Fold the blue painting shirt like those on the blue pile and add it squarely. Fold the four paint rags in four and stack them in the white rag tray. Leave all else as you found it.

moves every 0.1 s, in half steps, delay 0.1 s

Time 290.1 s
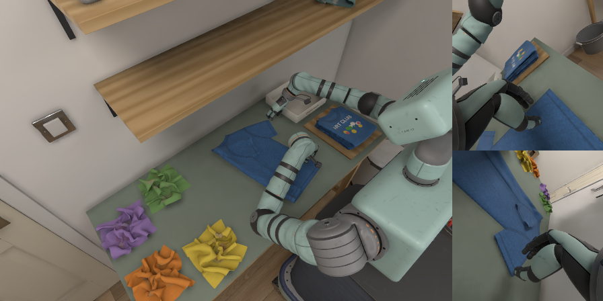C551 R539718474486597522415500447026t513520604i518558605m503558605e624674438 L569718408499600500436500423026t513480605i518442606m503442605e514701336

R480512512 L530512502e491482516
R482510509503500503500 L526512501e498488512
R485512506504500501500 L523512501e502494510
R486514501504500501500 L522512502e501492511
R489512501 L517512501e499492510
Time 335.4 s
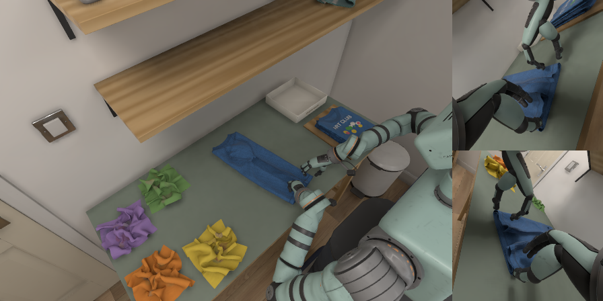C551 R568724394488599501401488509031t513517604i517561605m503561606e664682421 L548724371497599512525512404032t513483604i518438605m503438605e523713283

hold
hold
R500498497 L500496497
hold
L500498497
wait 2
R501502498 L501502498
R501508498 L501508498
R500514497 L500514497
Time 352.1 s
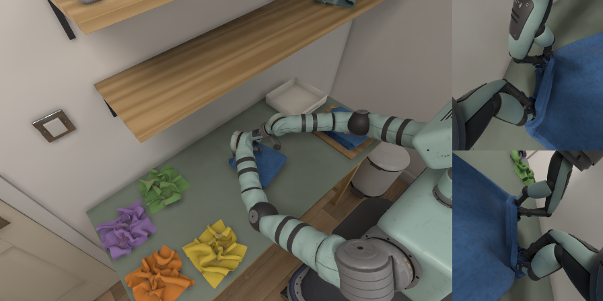C551 R512725439498595530401495509000t514528603i518540605m503539605e608673413 L494725419495599484525486404000t514469604i518457606m503461606e514683331

Rt503531485 Lt503467482
R501496498t502523491i498486492m501496496 L500496497t501476489i497517491m501505496
R501494498t500504499i500507501m500512501 Lt499497498i499498499m500490499
R501494498t499491501i500518501m500518500 L500494500t498512501i499485500m500482500
Rt499487502i500519501m499516500 Lt498515501i499483500m499484500
R500496500t499486502i500516499m499513499 Lt498516501i499483499m499485500
R500494500t499494501i500507499 L501496498t499507500i500493499m500493500
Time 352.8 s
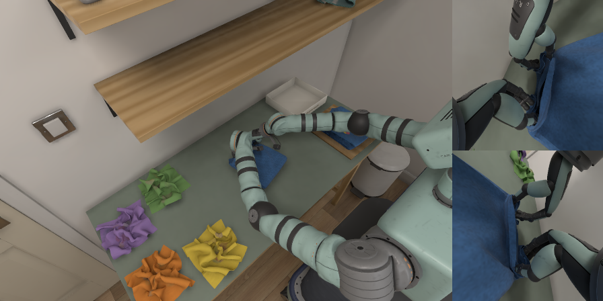C551 R511725439498596530401495509026t513519604i518559606m504558605e607673413 L494725419495599484525486404026t513480605i518440606m503442605e514683331

Rt500498500m500503500 L500494500t500502500i500499500
hold
R501496498 Li500501500
L501496498
hold
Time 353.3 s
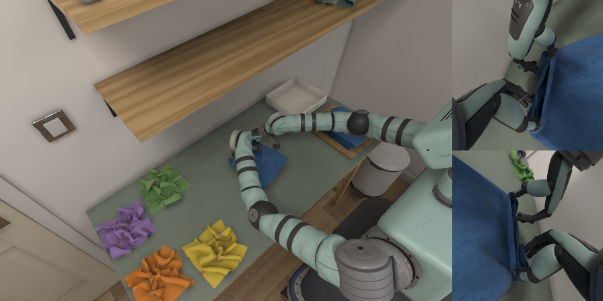C551 R511725440498595530401495509030t513518604i518561605m504561605e607672413 L493725420495599484525486404031t513482605i518439605m504439605e514682332

hold
hold
hold
L503494497
hold
L503496497
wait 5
R503494500 L501494498
R502484501 L500486497
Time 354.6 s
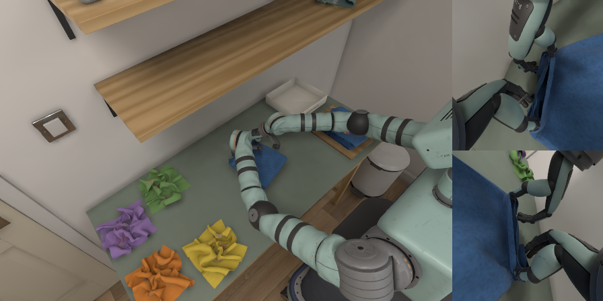C551 R511725440498595530401495509030t513518604i518561605m504561605e607672413 L494725420495599484525486404031t513482605i518439605m504439605e514682332

R502474501 L498474499503500500500
R502464501 L498464499504500501500
R504458501 L500458494506500502500
R512458495494500500500 L506458487507498498500
R523458488489500501500 L515460479507498495500
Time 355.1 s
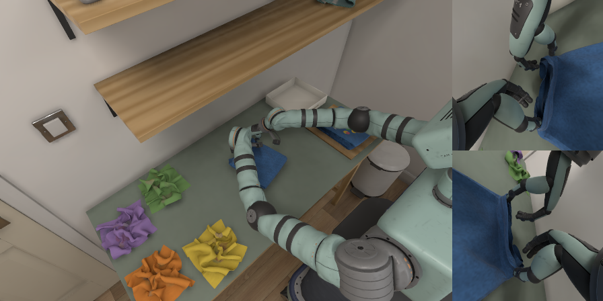C551 R511717440498596529401495509030t513518604i518561605m504561605e609669415 L493717419494599488525490404031t513482605i518439605m504439605e511682329

R536462478487500500500 L527464468507500495500
R546468470486500498500 L536468457507500495500
R552474466484500500500e549496526 L540474452508500494500
R551480464486498501500 L541480451508500494500
R550490466487498500500 L541490454505500497500
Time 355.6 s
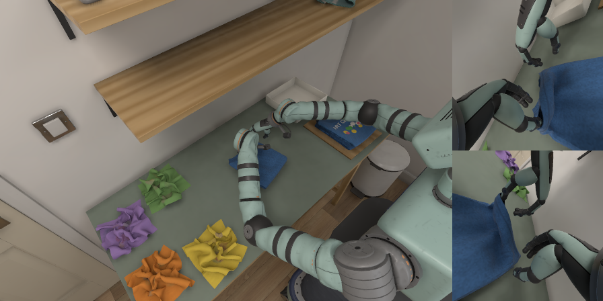C551 R522709434497598517401496510030t513518604i518561605m504561605e622668423 L501709410499600496525496403031t513482605i518439605m504439605e509690319

R545498468488500498500 L538498458504500498500
R544500466490500499500 L538500461
R544500466490500499500 L539500460503500500500
R544504466490500499500 L540502458504500501500
R544506466490500502500 L541506461
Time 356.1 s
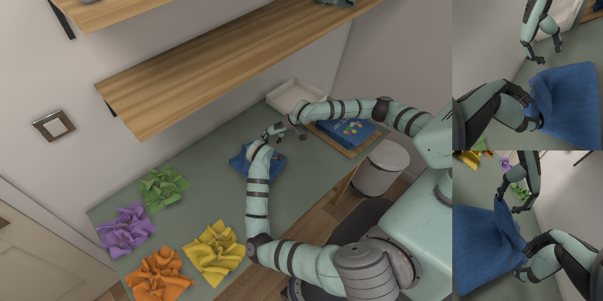C551 R534709425497600508401497510030t513518604i518561605m504561605e633670426 L512709399500600501525501403031t513482605i518439605m504439605e511698309

R541506467492500501500 L538508464503500500500
R536510470493498499500 L535508467503500500500
R528510476493498499500 L527508473
R520506483494500500500 L518508481500500500500
R511504491 L511504491
